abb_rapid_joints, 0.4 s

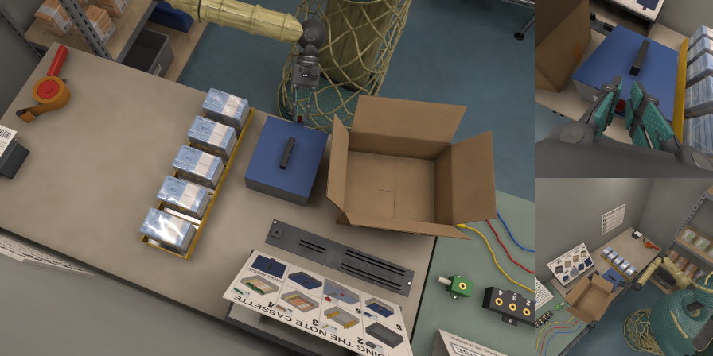R joints 70 28 80 131 12 82 88, 589 108 141, 73 31 -61, 39 -92 -1, 16. Torso joints 793. Base. Camera 1131 346 1207, -28 -19 -94, -53 85 -2
MoveAbsJ [70.4,28.1,79.5,131.0,11.8,81.8,88.0], vmax, fine, tool0;
g_MoveTo 16.1;
Set_torso [792.8];
Set_base [0.0,0.0,0.0];

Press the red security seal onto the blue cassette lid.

MoveAbsJ [70.4,28.2,79.5,130.9,11.8,81.7,88.0], vmax, fine, tool0;
g_MoveTo 40.3;
Set_base [-0.2,0.0,0.0];
